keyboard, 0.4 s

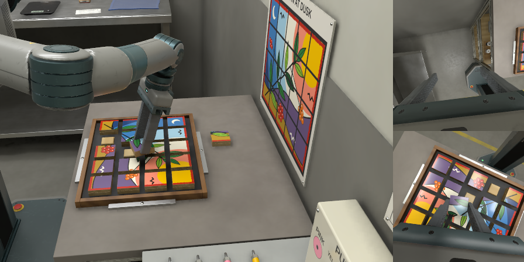R -148 610 889, -28 95 -14, -39 2 92, 53. L -192 363 1500, 0 100 0, 10 0 -99, 128. Base. Camera 673, 0 54 84, 100 0 0

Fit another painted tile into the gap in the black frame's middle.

R> a21 f10 w13 e10 x6
